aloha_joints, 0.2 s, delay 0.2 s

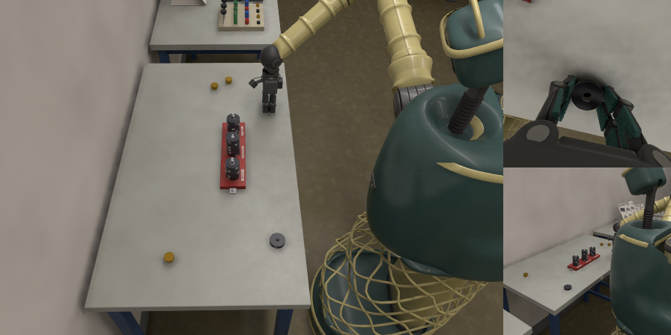R joints 164 65 -6 122 -80 -58 26, 535 -510 19, 0 0 -100, 10 -100 0, 49. Torso joints 613. Base. Camera 509 769 1153, 5 -64 -77, -100 -8 1
[2.859, 1.131, -0.106, 2.134, -1.398, -1.008, 0.455, 0.43, 0.613, 0.000, 0.000, 0.000]

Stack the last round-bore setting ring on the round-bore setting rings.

[2.808, 1.059, 0.034, 2.168, -1.322, -1.035, 0.527, 0.35, 0.614, 0.000, 0.000, 0.000]
